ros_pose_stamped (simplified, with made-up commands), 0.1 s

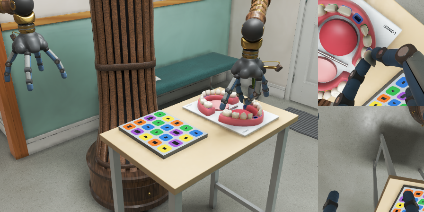R 557 -377 231, 0 0 -100, 0 100 0, 195, tips 0 -110 179, 109 0 179, 0 109 179, -109 0 179. L 707 453 131, 0 0 -100, 93 38 0, 8, tips 0 14 178, 116 0 177, 0 -14 178, -117 0 177. Base. Camera 1859 -44 689, -89 11 -43, 13 99 -2
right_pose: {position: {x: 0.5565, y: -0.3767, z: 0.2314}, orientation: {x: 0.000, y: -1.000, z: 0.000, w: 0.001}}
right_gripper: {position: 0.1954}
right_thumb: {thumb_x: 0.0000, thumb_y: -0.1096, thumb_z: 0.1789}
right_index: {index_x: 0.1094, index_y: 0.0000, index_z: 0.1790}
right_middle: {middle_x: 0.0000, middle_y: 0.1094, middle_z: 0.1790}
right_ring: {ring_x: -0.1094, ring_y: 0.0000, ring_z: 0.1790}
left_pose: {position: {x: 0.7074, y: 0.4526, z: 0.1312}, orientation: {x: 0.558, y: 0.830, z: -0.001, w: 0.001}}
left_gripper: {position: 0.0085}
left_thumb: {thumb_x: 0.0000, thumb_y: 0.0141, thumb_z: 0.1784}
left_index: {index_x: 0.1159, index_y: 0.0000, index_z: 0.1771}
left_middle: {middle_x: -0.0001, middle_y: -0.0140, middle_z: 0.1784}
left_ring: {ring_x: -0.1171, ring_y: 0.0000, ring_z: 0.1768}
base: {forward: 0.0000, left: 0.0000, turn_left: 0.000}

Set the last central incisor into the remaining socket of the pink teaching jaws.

right_pose: {position: {x: 0.5566, y: -0.3764, z: 0.2316}, orientation: {x: 0.000, y: -1.000, z: 0.000, w: 0.001}}
left_pose: {position: {x: 0.7024, y: 0.4928, z: 0.1263}, orientation: {x: 0.569, y: 0.822, z: -0.001, w: 0.001}}
left_gripper: {position: 0.0000}
left_thumb: {thumb_x: 0.0000, thumb_y: 0.0041, thumb_z: 0.1733}
left_index: {index_x: 0.1158, index_y: 0.0000, index_z: 0.1772}
left_middle: {middle_x: -0.0003, middle_y: 0.0001, middle_z: 0.1704}
left_ring: {ring_x: -0.1168, ring_y: 0.0000, ring_z: 0.1770}
